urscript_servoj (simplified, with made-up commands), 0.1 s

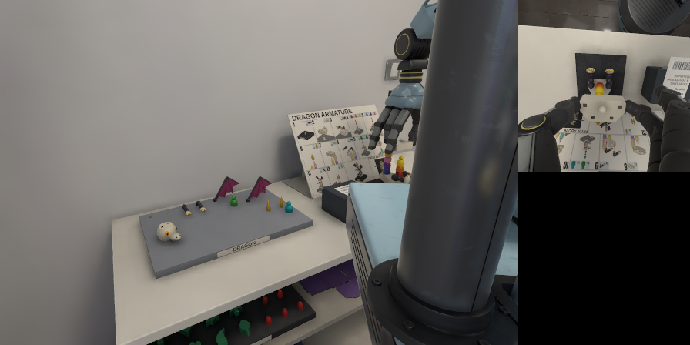R joints 26 34 35 107 -25 47 -106, 693 7 187, -1 1 -100, -61 79 1, 71, tips 0 -50 176, 30 94 176, 0 44 177, -30 94 177. Torso joints 516. Camera -233 291 409, 93 17 -34, 17 -98 -4
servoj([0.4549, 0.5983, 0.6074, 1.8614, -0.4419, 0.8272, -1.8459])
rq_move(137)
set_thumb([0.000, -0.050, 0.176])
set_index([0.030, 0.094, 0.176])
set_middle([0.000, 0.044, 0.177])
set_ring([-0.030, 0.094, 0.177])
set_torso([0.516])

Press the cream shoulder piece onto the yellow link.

servoj([0.4502, 0.6180, 0.5918, 1.8562, -0.4622, 0.8093, -1.8465])
rq_move(162)
set_thumb([0.000, -0.012, 0.166])
set_index([0.030, 0.095, 0.176])
set_middle([0.000, -0.006, 0.157])
